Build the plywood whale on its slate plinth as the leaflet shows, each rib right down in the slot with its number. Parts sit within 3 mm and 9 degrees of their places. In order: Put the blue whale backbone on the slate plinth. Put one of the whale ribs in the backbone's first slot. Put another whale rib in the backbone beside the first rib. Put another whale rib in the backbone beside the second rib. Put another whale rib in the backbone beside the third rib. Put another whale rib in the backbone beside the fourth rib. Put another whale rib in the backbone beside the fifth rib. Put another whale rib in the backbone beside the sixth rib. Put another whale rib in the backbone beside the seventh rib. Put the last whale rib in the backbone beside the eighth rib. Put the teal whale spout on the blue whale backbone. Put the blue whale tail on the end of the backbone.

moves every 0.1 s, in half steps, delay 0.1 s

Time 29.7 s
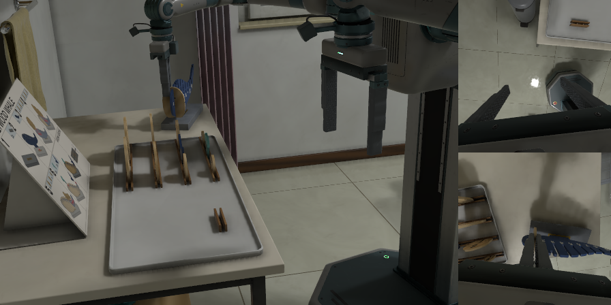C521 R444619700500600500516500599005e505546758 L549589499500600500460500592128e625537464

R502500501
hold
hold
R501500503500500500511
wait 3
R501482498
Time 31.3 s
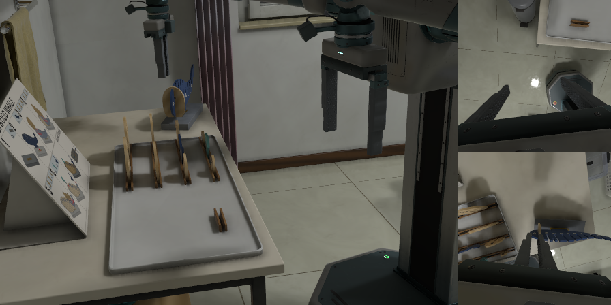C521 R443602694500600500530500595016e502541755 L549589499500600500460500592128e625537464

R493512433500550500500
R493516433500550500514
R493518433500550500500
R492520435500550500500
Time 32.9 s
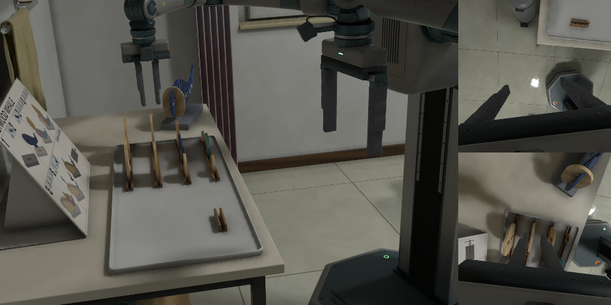C521 R437612654500600500598500521030e482542726 L549589499500600500460500592128e625537464

hold
R501500498500502500500
hold
hold
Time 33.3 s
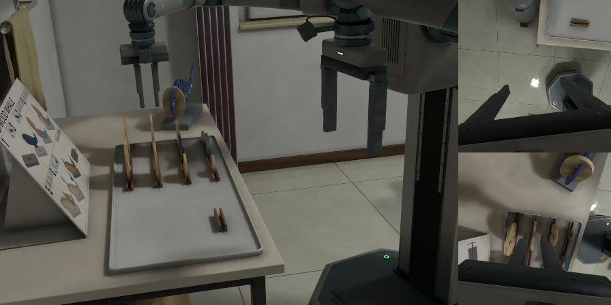C521 R437613652500600500599500516030e482542725 L549589499500600500460500592128e625537464

hold
R500522500
R500546500
R500560500
R500556500
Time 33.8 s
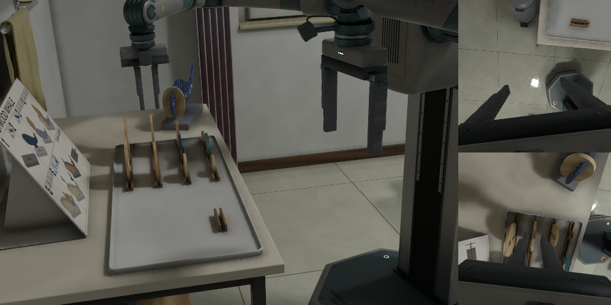C521 R436616652500600500599500516030e481543724 L549589499500600500460500592128e625537464

R502540501
R502526501
hold
hold
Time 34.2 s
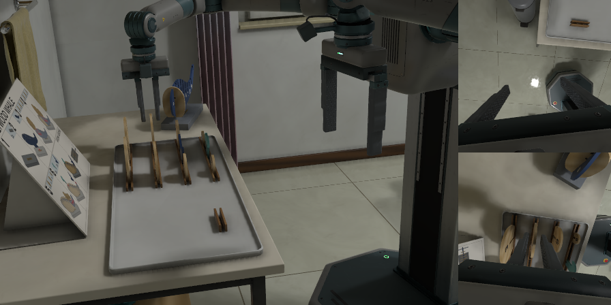C521 R436623652500600500599500516030e481547724 L549589499500600500460500592128e625537464

hold
R502498501500500500470
hold
hold
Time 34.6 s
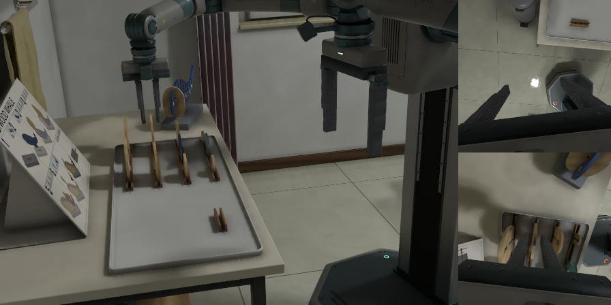C521 R436624652500600500599500516026e481547724 L549589499500600500460500592128e625537464

hold
R502494501
R502474501
R502446501
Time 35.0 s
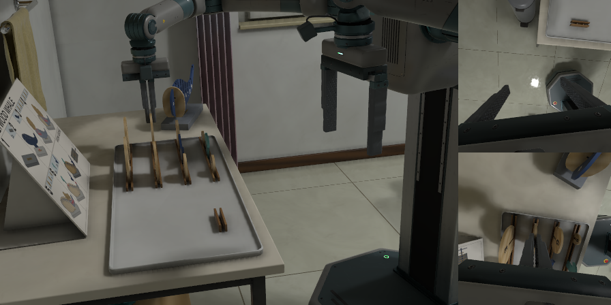C521 R436624652500600500599500516005e481547724 L549589499500600500460500592128e625537464

R502410508500494500500
R505384519500488500500e510448515
R507378539500476500500e515444525
R510386557500464500500
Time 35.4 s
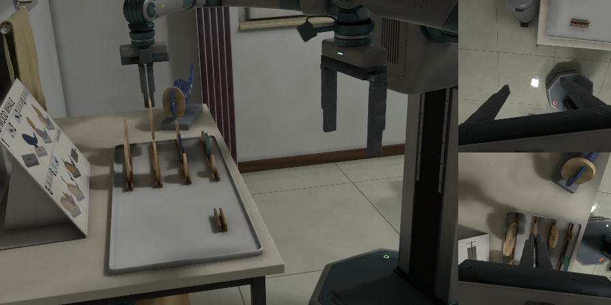C521 R437608654500600500598500522005e483540726 L549589499500600500460500592128e625536464

R512406570500456500500
R514426575500452500500
R514444578501450498500
R514454578501450498500
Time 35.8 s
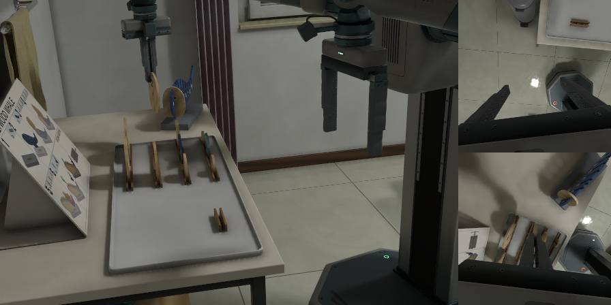C521 R438595665500600500589501545005e488535735 L549589499500600500460500592128e625536464

R514462578501450498500
R514468578500450500500
R514472578500448500500
R516474579500448500500
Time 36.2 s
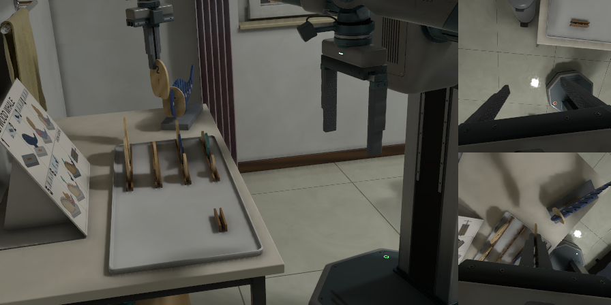C521 R440590676500600500576500565005e492535741 L549589499500600500460500592128e625536464

R515476581500450500500
R515478581500450500500
R514478578500450500500
R514478578500450500500
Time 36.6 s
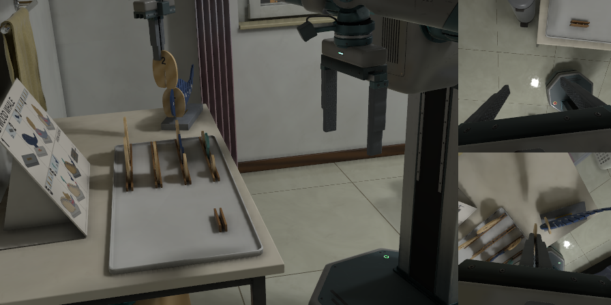C521 R442587689500600499555501584005e498536750 L549589499500600500460500592128e625536464

R514478578502450501500
R514480575502450501500
R512490565503456499500
R512500551501466498500
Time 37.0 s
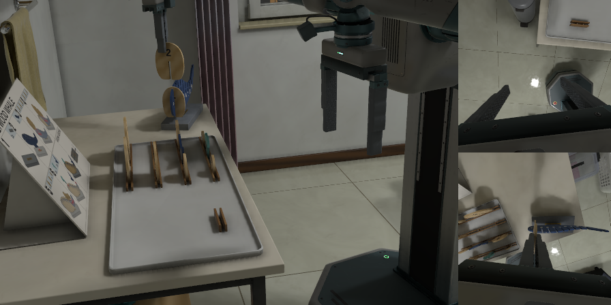C521 R444584701499600500530501595005e504537756 L549589499500600500460500592128e625536464

R507506535501478498500
R506506522500486500500
hold
hold
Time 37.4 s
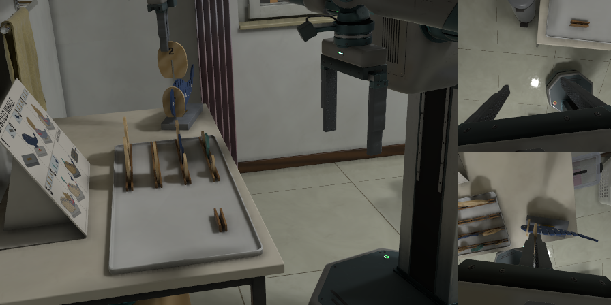C521 R445585706500600500517500599005e508538760 L549589499500600500460500592128e625536464

hold
hold
R502512501
R502524501502502501500
R502534501e500502500
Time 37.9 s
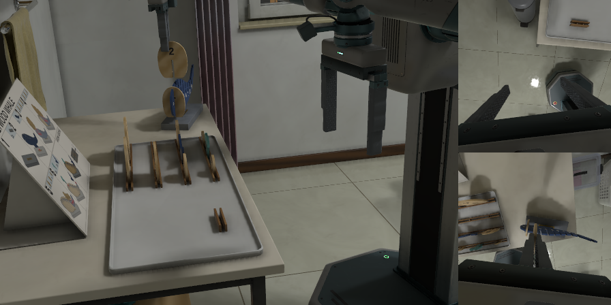C521 R445585707500600500516500599005e508539760 L549589499500600500460500592128e625536464

R503538499
R503550499500500500500
R503562499
R502568501
